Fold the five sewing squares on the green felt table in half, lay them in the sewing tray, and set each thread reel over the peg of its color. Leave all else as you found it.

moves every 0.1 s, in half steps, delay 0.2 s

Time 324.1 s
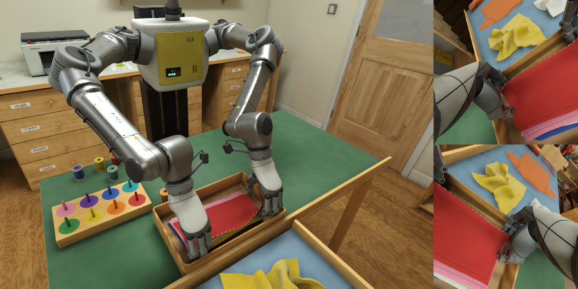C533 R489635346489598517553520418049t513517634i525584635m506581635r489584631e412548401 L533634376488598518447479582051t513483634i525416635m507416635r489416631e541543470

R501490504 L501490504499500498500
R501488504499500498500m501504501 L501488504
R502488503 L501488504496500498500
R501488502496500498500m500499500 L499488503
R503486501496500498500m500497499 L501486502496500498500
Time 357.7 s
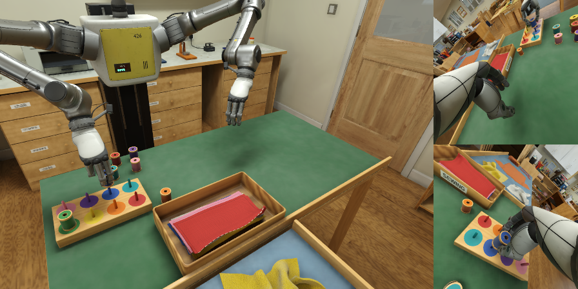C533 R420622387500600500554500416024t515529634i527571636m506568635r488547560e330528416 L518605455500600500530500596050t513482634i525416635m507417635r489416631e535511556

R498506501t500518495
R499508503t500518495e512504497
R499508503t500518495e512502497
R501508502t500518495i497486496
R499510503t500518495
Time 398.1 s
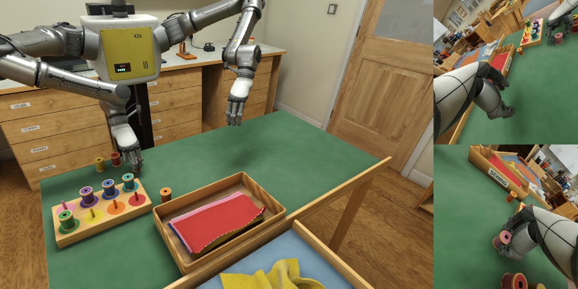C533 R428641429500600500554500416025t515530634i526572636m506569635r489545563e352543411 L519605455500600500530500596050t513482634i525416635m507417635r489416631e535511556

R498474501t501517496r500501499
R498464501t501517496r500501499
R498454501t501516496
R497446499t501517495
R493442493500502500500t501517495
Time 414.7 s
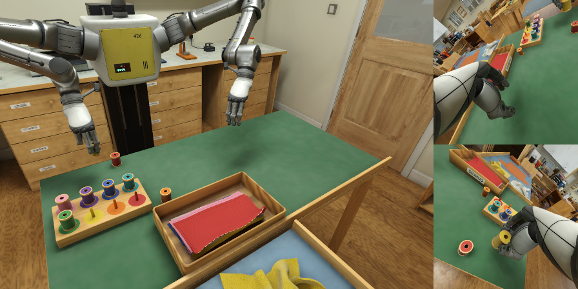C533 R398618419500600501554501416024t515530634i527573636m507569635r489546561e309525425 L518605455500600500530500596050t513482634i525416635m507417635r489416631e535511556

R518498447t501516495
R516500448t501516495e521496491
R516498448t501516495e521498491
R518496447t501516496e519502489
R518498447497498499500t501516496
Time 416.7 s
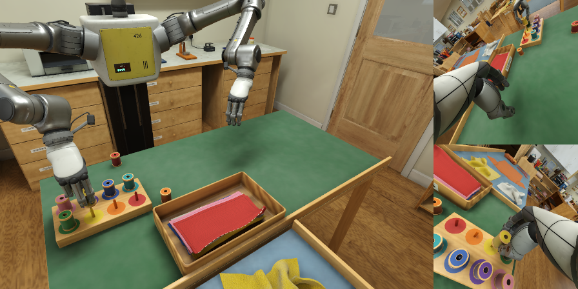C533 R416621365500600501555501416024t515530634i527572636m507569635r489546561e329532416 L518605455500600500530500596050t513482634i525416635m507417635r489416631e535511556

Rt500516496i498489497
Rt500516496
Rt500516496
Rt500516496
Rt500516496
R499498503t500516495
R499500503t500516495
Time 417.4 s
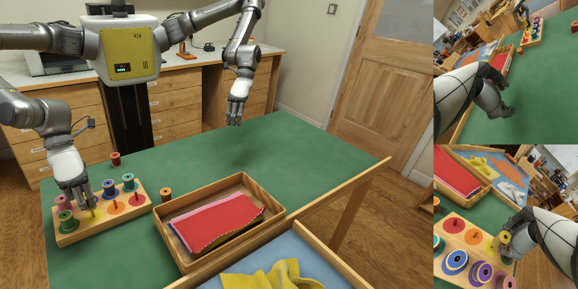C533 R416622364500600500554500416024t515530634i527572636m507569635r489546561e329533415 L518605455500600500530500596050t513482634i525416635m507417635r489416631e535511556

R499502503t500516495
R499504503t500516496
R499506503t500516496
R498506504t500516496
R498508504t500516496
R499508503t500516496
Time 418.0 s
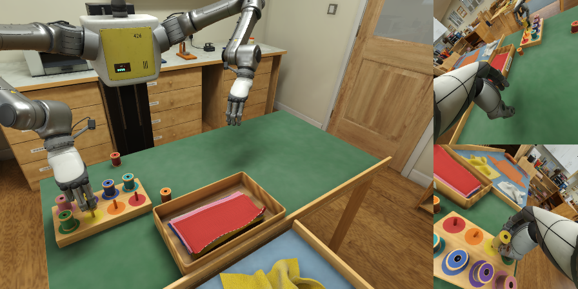C533 R416624364500600500554500416024t515530634i527572636m507569635r489546561e330533415 L518605455500600500530500596050t513482634i525416635m507417635r489416631e535511556

R498508501t500516496
R498508501t500516496
R499508503t500516496
R499508503t500516495
R499508503t500516495
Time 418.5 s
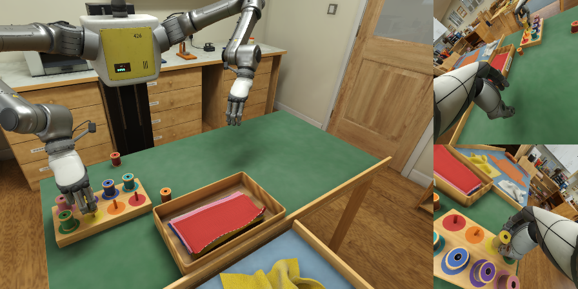C533 R416626364500600500554500416024t515530634i527572636m507569635r489546561e330535415 L518605455500600500530500596050t513482634i525416635m507417635r489416631e535511556

R499508503t500516496i498488497m500496499
R501508502t500516496
R498508501t500516496
R498508501t500516495
R498508501t500516495
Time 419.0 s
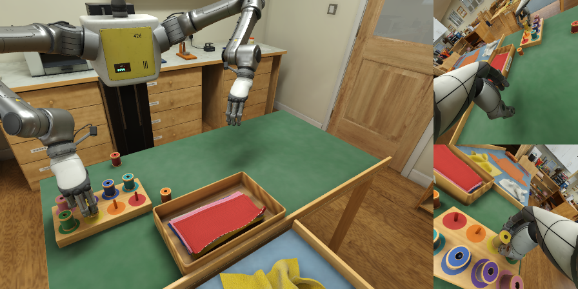C533 R416629364500600500554500416024t515530634i527572636m507569635r489546561e331536414 L518605455500600500530500596050t513482634i525416635m507417635r489416631e535511556

R499508503498500501500t500516495
R499508503t500516495
R499508503t500516495
R499508503t500516496
R499504503t500516496
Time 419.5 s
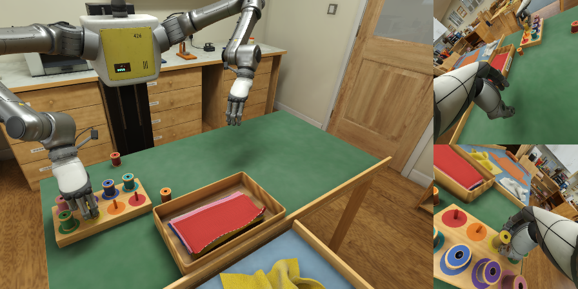C533 R416632364500600500555500416024t515530634i527573636m507569635r489546561e332537414 L518605455500600500530500596050t513482634i525416635m507417635r489416631e535511556

Rt500516496
Rt500517495
Rt500517495
R499502503t500517496
R499498503t500517496
Rt500517496
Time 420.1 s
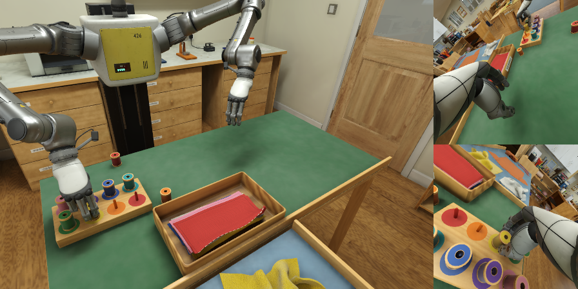C533 R416633364500600500554500416024t515530634i527572636m507569635r489546561e332538414 L518605455500600500530500596050t513482634i525416635m507417635r489416631e535511556

Rt500517495
Rt500517495
R499498503t500517495
Rt500516495i497488496
Rt500516495
Rt500516495
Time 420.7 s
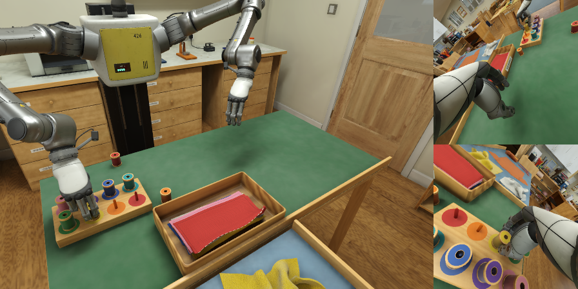C533 R416632364500600500554500416024t515530634i527572636m507569635r489546561e332538414 L518605455500600500530500596050t513482634i525416635m507417635r489416631e535511556

Rt500512497i499492498m500497499
Rt500504500i500498500m500499500
Rt500499500i501500500m500501500
Ri500501500
Rm500501500
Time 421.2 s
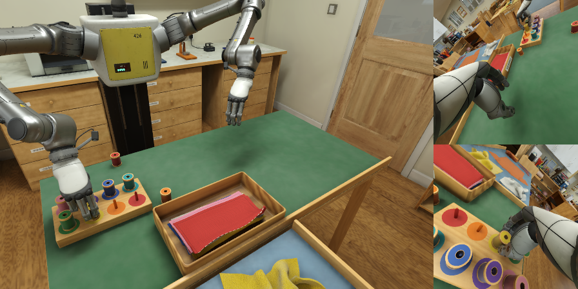C533 R416632364500600500554500416026t515529634i526573636m507569635r489546561e332538414 L518605455500600500530500596050t513482634i525416635m507417635r489416631e535511556

Rt500499500i499501500m500501500
Rt500497500i500503500m500504500
Rt499493500i500507500m500509500r500499503
Rt499493500m500509500r500499506
Rt499496500r500499506
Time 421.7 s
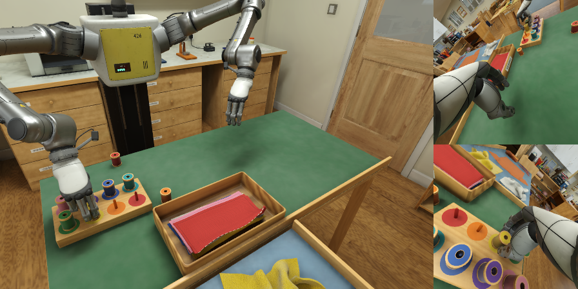C533 R416632364500600500554500416032t515526634i526576636m507572635r489546561e332538414 L518605455500600500530500596050t513482634i525416635m507417635r489416631e535511556

Rm500503500r500499506
Rr500499505
hold
hold
hold
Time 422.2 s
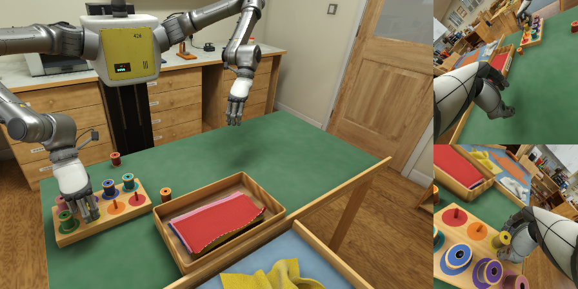C533 R416632364500600500554500416044t514520634i526581636m507581635r489544570e332538414 L518605455500600500530500596050t513482634i525416635m507417635r489416631e535511556

Ri499499500
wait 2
R499492503
R499482503
R499468506
R498458511
R496456529
R493462548
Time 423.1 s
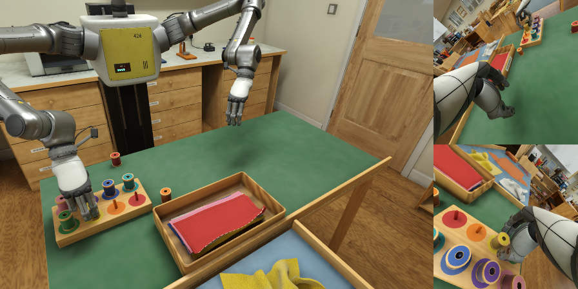C533 R416629364500600500555500416044t514521634i525580636m507581635r489544571e331536414 L518605455500600500530500596050t513482634i525416635m507417635r489416631e535511556

R492478560
R493490565
R491498566
R491500566
R491500566
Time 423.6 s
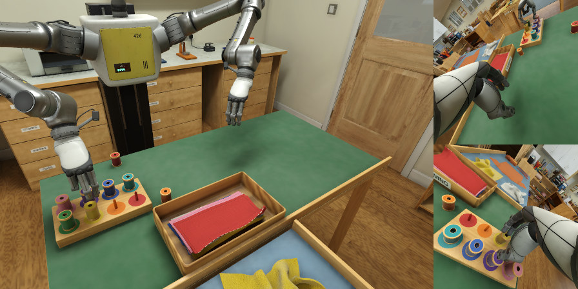C533 R414622376500600499554499416044t514521634i525580636m507581635r489544571e325530417 L518605455500600500530500596050t513482634i525416635m507417635r489416631e535511556

R492500568
R492500568e497492502
R492500568e501492502
R492498568
R491500566
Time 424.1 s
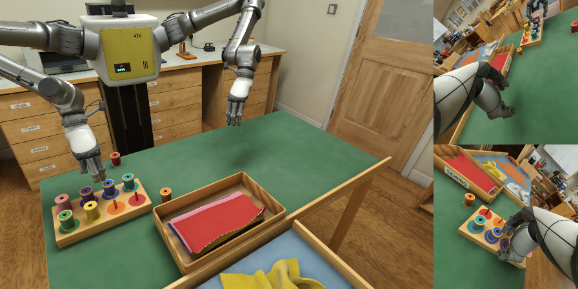C533 R412622395500600499554499416044t514521634i525580636m507581635r489544571e322528419 L518605455500600500530500596050t513482634i525416635m507417635r489416631e535511556

R491500566
R491502566503502501500
R491500566
R491500566500500500500
R491502566
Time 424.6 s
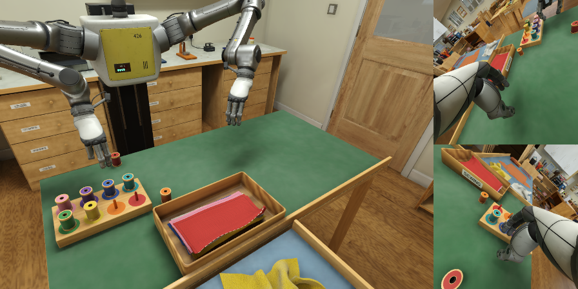C533 R410622410500600500554500416044t514521634i525580636m507581635r489544571e321528419 L518605455500600500530500596050t513482634i525416635m507417635r489416631e535511556

R491508566e525506491
R493518565
R494526559
R493530550
R494530538
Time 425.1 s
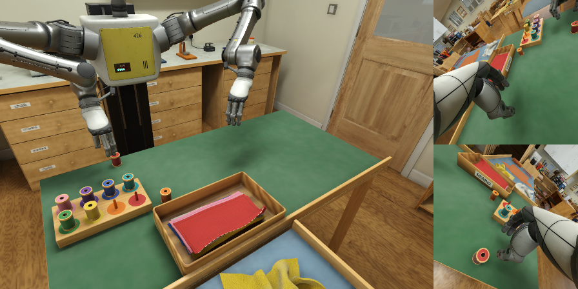C533 R408625429501600500554499416044t514521634i525580636m507581635r489544571e327532416 L518605455500600500530500596050t513482634i525416635m507417635r489416631e535511556

R497528524
R497522514
R499512506
hold
hold
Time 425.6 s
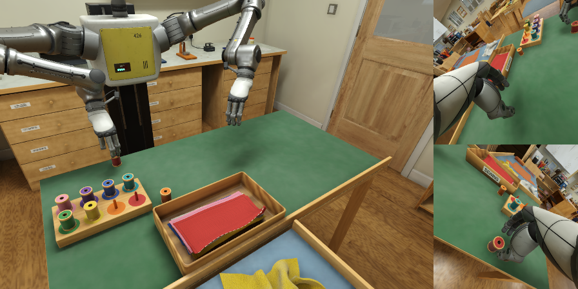C533 R407632436500600500554500416044t514521634i525580636m507581635r489544571e331538414 L518605455500600500530500596050t513482634i525416635m507417635r489416631e535511556

hold
R498502501
R498506501
R499512503
R499516503
R499520503
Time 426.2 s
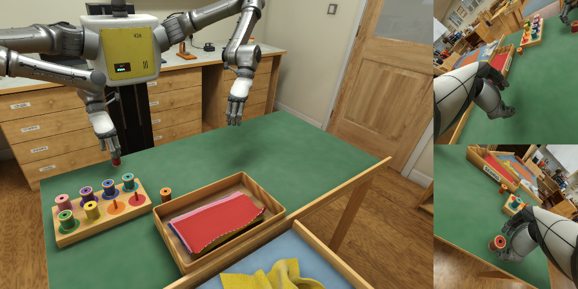C533 R407633436500600500554500416044t514521634i525580636m507581635r489544571e331539414 L518605455500600500530500596050t513482634i525416635m507417635r489416631e535511556

R498522501
R497522502
R498518501500500500500
R498514501
R499510503
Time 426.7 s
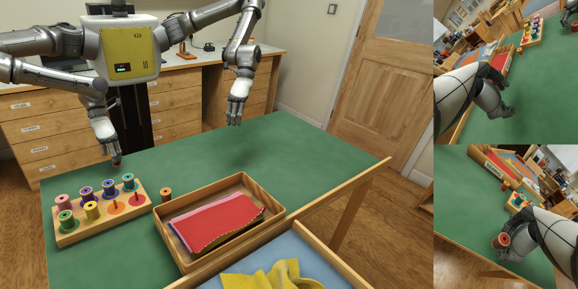C533 R407639436500600500554500416044t514521634i525580636m507581635r489544571e333543413 L518605455500600500530500596050t513482634i525416635m507417635r489416631e535511556

hold
hold
hold
Rt501504500i500496500m500497500
Rt501505500i500494500m500495500
Rt501505500i500494500m500495500
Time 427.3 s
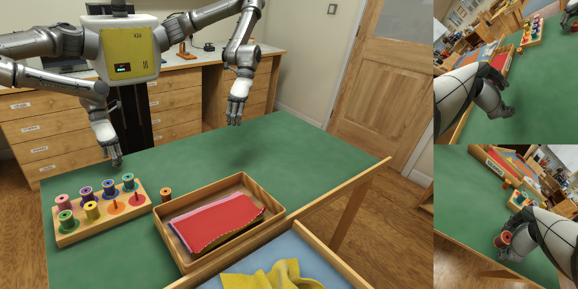C533 R407641436500600500554500416044t514521634i525580636m507581635r489544571e333545413 L518605455500600500530500596050t513482634i525416635m507417635r489416631e535511556

Rt501504500i500494500m500495500
Rt501504500i500494500m500495500
Rt501504500i500494500m500495500
Rt500499500i500499499m500495500
Rm500495500
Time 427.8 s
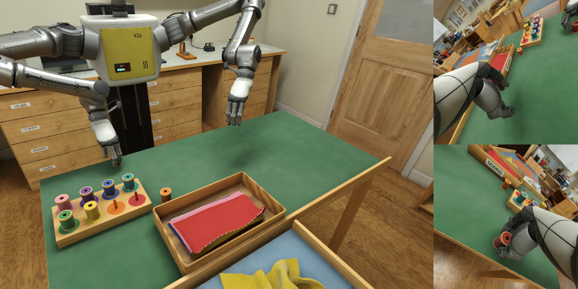C533 R407641436500600500554500416030t515526634i525572636m507573635r489544571e333545413 L518605455500600500530500596050t513482634i525416635m507417635r489416631e535511556

Rt501508498i500494498m500498499
Rt502516496i499491498m500497498r500500497
Rt502516497i499492499
Rt501514497r500500497
Rt501513497i499491498m499496498r500500497
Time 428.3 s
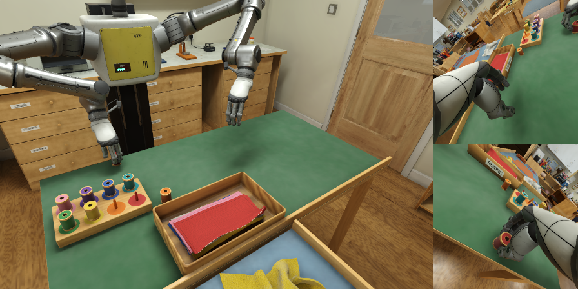C533 R407641436500600500554500416027t515527634i526570635m507570635r489544570e333545413 L518605455500600500530500596050t513482634i525416635m507417635r489416631e535511556

Rt501512497r500500497
Rt501512497r500500497
Rt501513497m500497499r500501497
Rt501513497r500501497
Rt501513497r500501497
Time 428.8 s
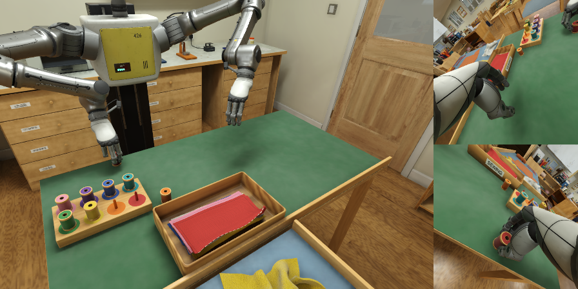C533 R407641436500600500554500416026t515528634i527570636m506570634r489544565e333545413 L518605455500600500530500596050t513482634i525416635m507417635r489416631e535511556

Rt501513497
Rt501513497i498490497r500501498
R498500501t501514497
Rt501514497r499501499
Rt501514497m500496499
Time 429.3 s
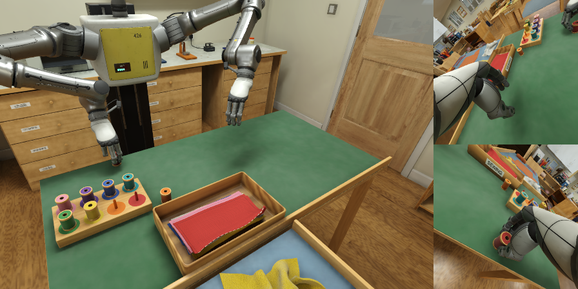C533 R407641436500600500554500416026t515528634i526570636m506570634r489546561e333545413 L518605455500600500530500596050t513482634i525416635m507417635r489416631e535511556

R498500501t501515497
Rt501515496i498490497
Rt501516496
Rt501516496i498489497
R498492501t501516496
R498482501t501517496
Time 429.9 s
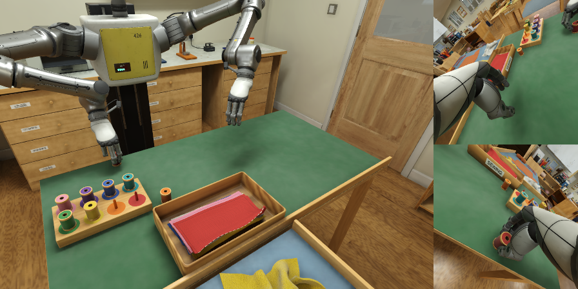C533 R407641436500600500554500416026t515528634i526570636m506569635r488546560e333545413 L518605455500600500530500596050t513482634i525416635m507417635r489416631e535511556

R498470501t501517496e499470503
R498460501t501517496e496464505
R502450499t501517495i497488496m500495498
R503444498t501518495i497487496
R506444491t501518495
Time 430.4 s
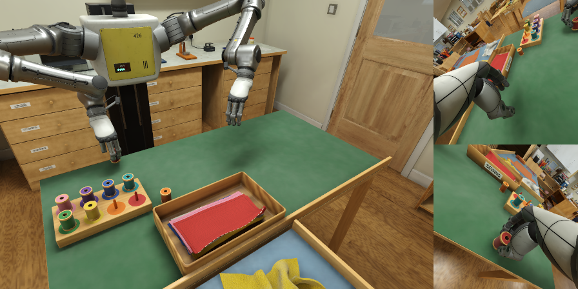C533 R407636436500600500554500416026t515528634i526570636m506570635r488546560e332540414 L518605455500600500530500596050t513482634i525416635m507417635r489416631e535511556

R512446482t501518495
R518450476t501518495
R517454472t501518495
R522466464t501518496
R526478459t501518496
